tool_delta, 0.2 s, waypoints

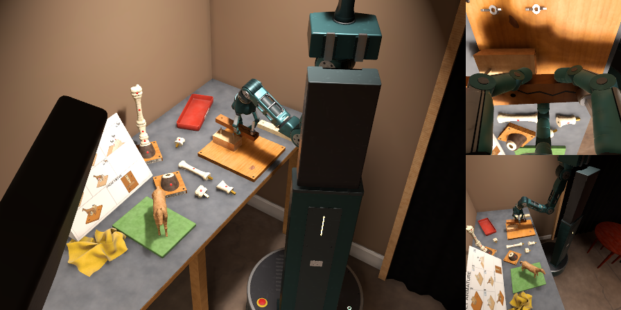R 43 1320 1729, -1 100 0, 41 0 -91, 41, tips 0 -26 151, 22 13 150, -30 17 153. Base. Camera 2252, 0 65 76, 100 0 0

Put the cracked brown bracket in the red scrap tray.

R547498492500501514485t500506498i493496497m517491494 B500500500
